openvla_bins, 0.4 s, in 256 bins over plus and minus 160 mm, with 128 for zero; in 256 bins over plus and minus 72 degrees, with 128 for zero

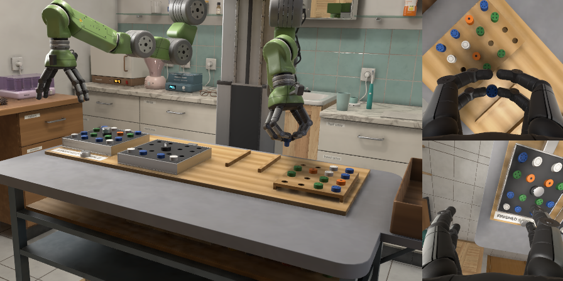R -479 -143 1427, -3 97 24, 97 8 -21, 126, tips 18 -74 147, 18 74 147, -18 74 147, -18 -74 147. L 214 2 1195, 9 99 -13, -95 5 -30, 5, tips 18 13 128, 18 -8 127, -18 -17 130, -18 15 130. Base. Camera 390, 3 -97 -24

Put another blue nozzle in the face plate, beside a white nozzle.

128 128 128 128 128 128 255 128 128 128 128 128 128 128 128 128 128 128 128 54 124 132 128 128 128 10 128 128 128 128 128 128 128 128 128 128 128 128 128 128 128
